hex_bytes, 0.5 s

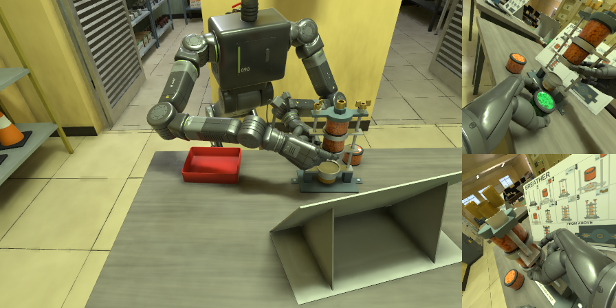R 238 509 648, 82 42 40, 44 0 -90, 36, tips 16 12 125, 16 81 125, 6 45 63, -10 42 56, -22 42 51. L 201 604 762, -30 37 -88, -95 0 33, 53, tips 15 -12 124, 24 -79 125, 7 -80 125, -10 -42 56, -22 -42 51. Base. Camera 638, -4 61 79, 100 7 0

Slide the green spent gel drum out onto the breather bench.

800800800800800800C898008008008008008008008008008008008008008008007FF7FD8048008008004A780589F80680976F80580277180880381784D80181483D800800800
